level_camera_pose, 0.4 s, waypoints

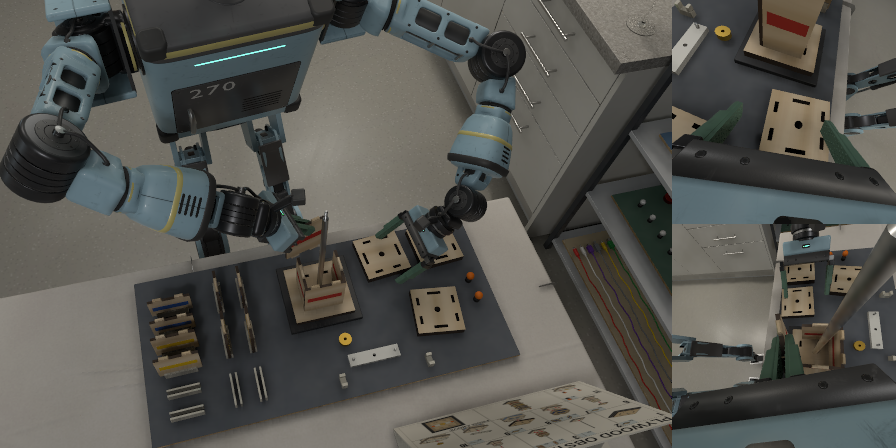R 8 1029 639, 58 73 35, 50 1 -86, 5. L 203 1186 668, -66 71 -23, -34 0 94, 110. Base. Camera 1250, 6 84 53, 100 -7 0
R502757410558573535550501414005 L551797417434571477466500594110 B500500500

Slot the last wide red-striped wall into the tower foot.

R506758410565573521530501405000
